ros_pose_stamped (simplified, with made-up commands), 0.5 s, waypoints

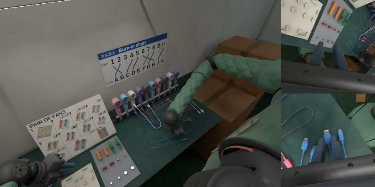R 409 -106 39, -18 -43 -89, -92 40 -1, 15. L 487 514 255, 14 -48 -87, 24 -83 50, 24. Base. Camera 122 372 842, 64 -40 -66, -57 -82 -5
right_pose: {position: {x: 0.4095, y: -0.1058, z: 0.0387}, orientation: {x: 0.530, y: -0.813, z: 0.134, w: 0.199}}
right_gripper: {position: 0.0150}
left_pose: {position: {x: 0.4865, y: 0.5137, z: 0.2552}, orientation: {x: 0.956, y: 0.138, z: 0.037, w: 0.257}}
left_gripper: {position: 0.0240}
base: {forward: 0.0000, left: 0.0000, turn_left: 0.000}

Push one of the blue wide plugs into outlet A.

right_pose: {position: {x: 0.4451, y: -0.0730, z: 0.1236}, orientation: {x: 0.629, y: -0.740, z: 0.156, w: 0.182}}
right_gripper: {position: 0.0000}
left_pose: {position: {x: 0.4861, y: 0.5136, z: 0.2549}, orientation: {x: 0.956, y: 0.137, z: 0.038, w: 0.257}}
